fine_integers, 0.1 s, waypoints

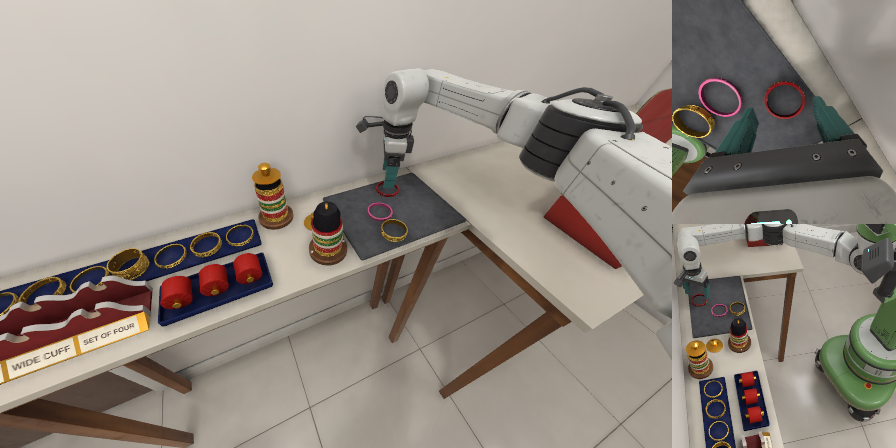R 865 -356 959, 0 0 -100, 70 -72 0, 78. Base. Camera 504 143 1372, 53 -45 -72, -64 -77 0
86505,-35614,95864,-29111,-11804,-54,7786,0,0,0

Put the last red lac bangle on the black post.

86246,-35932,92132,-29110,-11803,-53,7786,-2,25,-1
